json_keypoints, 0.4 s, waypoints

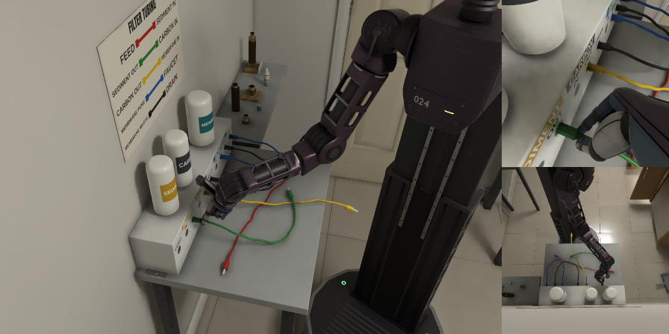R 438 -420 900, 56 -26 -78, -80 -42 -43, 0, tips 8 33 103, 14 47 106, 5 38 53, -9 36 47, -18 35 43. Base. Camera 983 240 1851, -56 -50 -67, -66 75 0
{"arm": {"points": [370.0, -388.4, 993.5, 445.7, -415.6, 904.0, 429.8, -424.0, 895.3], "thumb": [7.7, 32.9, 103.2], "index": [13.6, 47.5, 106.4], "middle": [5.3, 37.5, 53.2], "ring": [-8.8, 35.7, 46.9], "little": [-18.2, 35.0, 42.5]}, "base": [0.0, 0.0, 0.000]}

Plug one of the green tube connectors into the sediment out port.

{"arm": {"points": [369.5, -387.8, 993.2, 445.8, -415.2, 904.1, 430.0, -423.6, 895.4], "thumb": [14.3, 50.8, 96.3], "index": [17.7, 23.2, 95.1], "middle": [5.3, 37.5, 53.0], "ring": [-8.6, 35.5, 47.0], "little": [-17.8, 34.6, 42.8]}}
